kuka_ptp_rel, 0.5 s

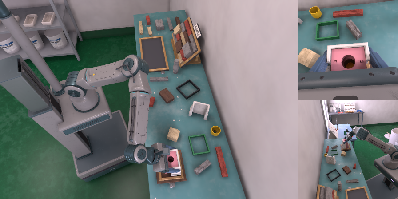R joints 28 59 -72 101 106 84 68, 364 -544 111, 69 -21 -69, -30 -95 -1, 86. Torso joints 437. Base. Camera 192 -749 1019, 18 51 -84, 92 -39 -4

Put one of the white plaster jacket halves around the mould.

PTP_REL {A1 0.04, A2 0.21, A3 0.50, A4 0.29, A5 0.47, A6 -0.53, A7 -0.70}
GRIP(75.7)
